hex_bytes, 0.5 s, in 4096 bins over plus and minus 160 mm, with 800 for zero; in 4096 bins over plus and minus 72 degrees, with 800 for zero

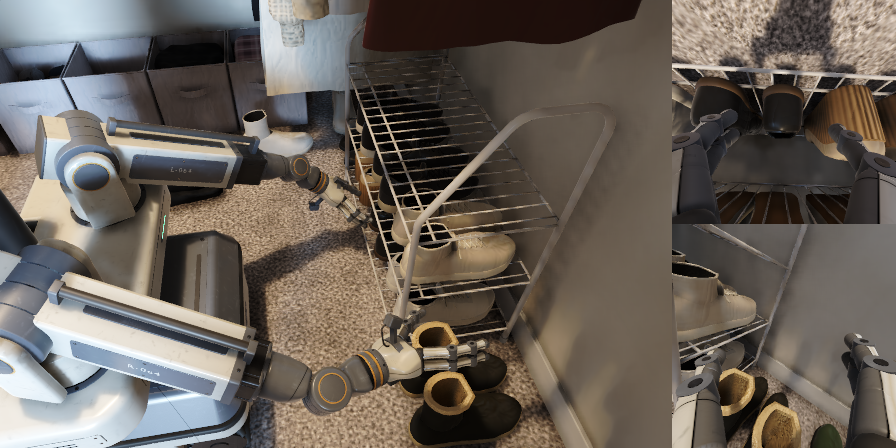R 185 717 413, 85 16 50, 52 -42 -74, 126, tips 0 -75 146, 12 74 147, -12 74 147. L 60 920 923, 72 68 12, -17 0 99, 100, tips 0 59 146, 12 -58 147, -12 -58 147. Camera 1069, -1 73 68, 100 1 0

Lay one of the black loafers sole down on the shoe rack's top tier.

8008008008008008000008008008008008008008008008006D77EDB3A8067C98034EE8007EA8008008537FF8008537FF
